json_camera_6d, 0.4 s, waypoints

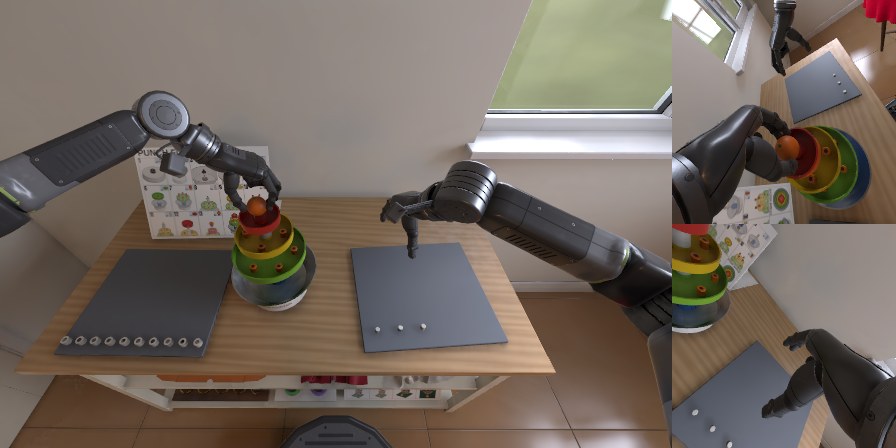R 139 22 602, 0 69 72, -34 -68 65, 96, tips 15 -11 123, 23 105 124, 6 105 126, -10 40 66, -21 39 60. L -168 -42 572, 0 69 72, -96 20 -19, 37, tips 14 -20 124, 24 -71 126, 6 -73 126, -10 -40 66, -21 -39 59. Base. Head 0 46. Camera 1461, 0 -69 -72
{"right": {"position": [0.139, 0.022, 0.602], "rotation": [-0.940, 0.244, -0.237, -0.340, -0.678, 0.652], "gripper": 0.096, "thumb": [0.015, -0.011, 0.123], "index": [0.023, 0.105, 0.124], "middle": [0.006, 0.105, 0.126], "ring": [-0.010, 0.040, 0.066], "little": [-0.021, 0.039, 0.060]}, "left": {"position": [-0.168, -0.042, 0.572], "rotation": [0.272, 0.691, -0.669, -0.962, 0.198, -0.186], "gripper": 0.037, "thumb": [0.014, -0.020, 0.124], "index": [0.024, -0.071, 0.126], "middle": [0.006, -0.073, 0.126], "ring": [-0.010, -0.040, 0.066], "little": [-0.021, -0.039, 0.059]}, "base": [0.000, 0.000, 0.000], "head": [-0.001, 0.803]}

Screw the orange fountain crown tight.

{"right": {"position": [0.139, 0.022, 0.603], "rotation": [-0.940, 0.245, -0.236, -0.340, -0.677, 0.652], "gripper": 0.096, "thumb": [0.015, -0.011, 0.123], "index": [0.023, 0.105, 0.124], "middle": [0.006, 0.105, 0.126], "ring": [-0.010, 0.040, 0.065], "little": [-0.021, 0.039, 0.060]}, "left": {"position": [-0.169, -0.042, 0.572], "rotation": [0.118, 0.715, -0.689, -0.993, 0.087, -0.080], "gripper": 0.021, "thumb": [0.016, -0.031, 0.122], "index": [0.023, -0.067, 0.124], "middle": [0.006, -0.067, 0.124], "ring": [-0.010, -0.040, 0.063], "little": [-0.021, -0.039, 0.056]}, "base": [0.000, 0.000, 0.000], "head": [-0.001, 0.803]}
